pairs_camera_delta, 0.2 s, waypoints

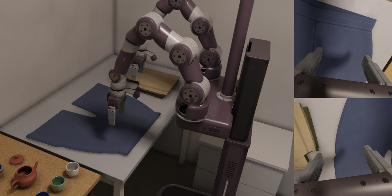R -53 -129 1777, -13 84 53, -37 45 -81, 94. L -141 86 1509, -7 86 51, -35 45 -82, 94. Base. Camera 1767, 6 -86 -51

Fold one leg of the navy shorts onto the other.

R: position x=-29 y=-9 z=+27 rotation rx=+0.9 ry=+0.3 rz=+1.6 | L: position x=+24 y=-7 z=+24 rotation rx=+0.8 ry=+0.8 rz=+0.2
